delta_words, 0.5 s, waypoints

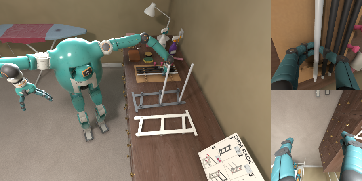R -534 754 598, 17 99 -3, 89 -14 44, 126, tips 0 -75 146, 12 74 147, -12 74 147. L 327 1073 1285, -5 94 35, -10 -35 93, 9, tips 0 13 144, 12 -13 146, -12 -13 146. Base. Camera 1105, 3 72 69, 100 -4 0

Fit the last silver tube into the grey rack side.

R right 0i500500500m500500500 L left 7 up 49 near 13 tipnear 3 ccw 2 tipleft 2 close 9t500464475i500531482m500531483 B500500500
